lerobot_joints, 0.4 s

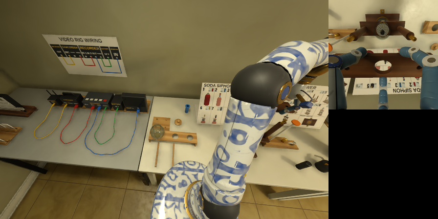R joints -7 27 -65 84 25 84 -117, 418 -278 1185, 1 0 -100, 51 86 0, 74, tips 0 -44 146, 38 22 146, -41 24 147. Torso joints 582. Base. Camera 16 158 1601, 63 6 -77, 10 -100 0
{"j1.pos": -7.3, "j2.pos": 26.8, "j3.pos": -64.8, "j4.pos": 84.1, "j5.pos": 24.6, "j6.pos": 84.1, "j7.pos": -116.9, "grip.pos": 52, "thumb_x.pos": 0.0, "thumb_y.pos": -43.8, "thumb_z.pos": 146.3, "index_x.pos": 38.3, "index_y.pos": 21.5, "index_z.pos": 146.3, "middle_x.pos": -41.5, "middle_y.pos": 23.6, "middle_z.pos": 146.8, "t1.pos": 581.5, "forward.pos": 0.0, "left.pos": 0.0, "turn_left.pos": 0.0}

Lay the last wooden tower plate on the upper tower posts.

{"j1.pos": -7.3, "j2.pos": 26.9, "j3.pos": -64.7, "j4.pos": 84.6, "j5.pos": 24.5, "j6.pos": 83.2, "j7.pos": -117.0, "grip.pos": 42, "thumb_x.pos": 0.0, "thumb_y.pos": -40.9, "thumb_z.pos": 145.9, "index_x.pos": 32.7, "index_y.pos": 22.0, "index_z.pos": 145.6, "middle_x.pos": -31.4, "middle_y.pos": 18.3, "middle_z.pos": 146.0, "t1.pos": 581.6, "forward.pos": 0.0, "left.pos": 0.1, "turn_left.pos": 0.0}
